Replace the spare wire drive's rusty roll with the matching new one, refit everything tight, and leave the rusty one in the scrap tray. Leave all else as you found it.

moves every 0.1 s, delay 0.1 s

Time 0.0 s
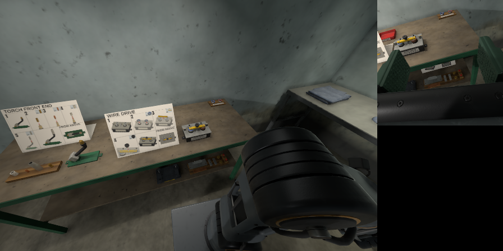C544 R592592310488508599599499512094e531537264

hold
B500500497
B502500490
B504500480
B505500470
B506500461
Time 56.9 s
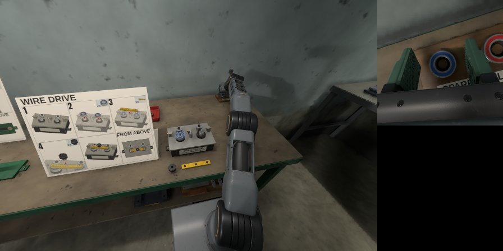C544 R559611451495571571600500507062e547578332

R500506499
hold
R500500500
R500500500500500500460
R500500500500500500460
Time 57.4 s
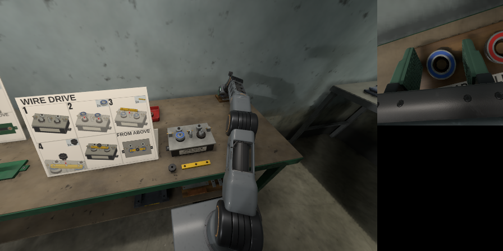C544 R559613451495571571600500507047e547577332

R500500500500500500460
R500500500500500500461
hold
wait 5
R500491500
R500482500
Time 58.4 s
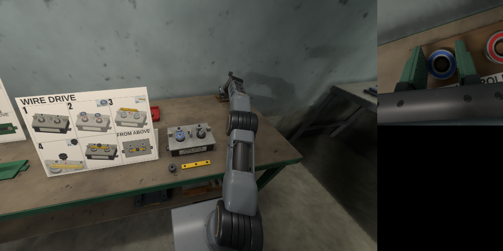C544 R559611451495571571600500507038e546577332

R499474497
R496472492
R489473480500498500500
R482478468500496499500
R476484456499495500500
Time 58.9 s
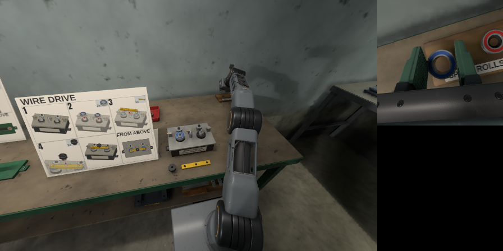C544 R555598443493570571600500510038e544565324

R472489448499494500500
R472491445499494500500
R471491445499494500500
R471491445499494500500
R471492445499494500500
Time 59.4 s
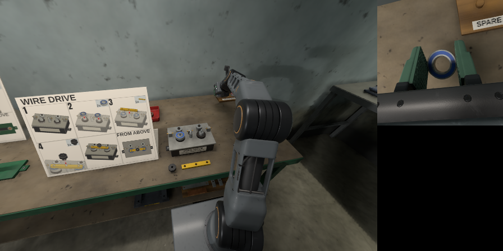C544 R540593414486571570598499520038e538543295

R471492446499494500500
R471492446499494500500
R470491445500493501500
R471492446499493501500
R471495445499494500500
